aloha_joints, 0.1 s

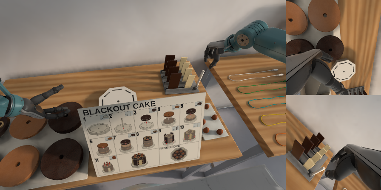R joints 74 61 -79 81 67 -48 25, 574 -412 1053, 1 0 -100, 100 1 1, 18, tips 15 24 124, 16 70 125, 6 43 74. L joints 46 68 -60 112 82 -48 160, 471 232 1050, 55 -79 -27, 16 -22 96, 96, tips 15 12 123, 21 -106 124, 4 -106 125. Torso joints 435. Base. Head -10 52. Camera 106 -13 1485, 61 -11 -79, -18 -98 0
[0.806, 1.188, -1.044, 1.950, 1.432, -0.830, 2.793, 1.00, 0.015, 0.012, 0.123, 0.021, -0.106, 0.124, 0.004, -0.106, 0.125, 1.292, 1.072, -1.387, 1.409, 1.176, -0.834, 0.434, 0.19, 0.015, 0.024, 0.124, 0.016, 0.070, 0.125, 0.006, 0.043, 0.074, 0.435, 0.000, 0.000, 0.000, -0.176, 0.909]

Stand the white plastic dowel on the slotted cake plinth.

[0.806, 1.188, -1.044, 1.950, 1.432, -0.830, 2.793, 1.00, 0.015, 0.012, 0.123, 0.021, -0.106, 0.124, 0.004, -0.106, 0.125, 1.279, 1.055, -1.388, 1.384, 1.171, -0.817, 0.431, 0.19, 0.015, 0.023, 0.124, 0.015, 0.070, 0.125, 0.006, 0.043, 0.075, 0.435, 0.000, 0.000, 0.000, -0.176, 0.909]
